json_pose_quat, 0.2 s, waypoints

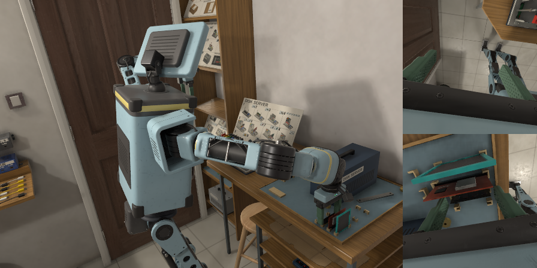R 450 -496 40, 0 -1 -100, -100 -9 0, 80. L 312 410 348, 0 0 -100, 0 -100 0, 110. Base. Camera -279 -1134 791, 36 85 -39, 90 -43 -12
{"right": {"position": [0.450, -0.496, 0.040], "rotation": [0.002, 0.740, -0.673, 0.003], "gripper": 0.080}, "left": {"position": [0.312, 0.410, 0.348], "rotation": [0.000, -1.000, 0.000, 0.000], "gripper": 0.110}, "base": [0.000, 0.000, 0.000]}

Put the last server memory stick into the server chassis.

{"right": {"gripper": 0.040}}
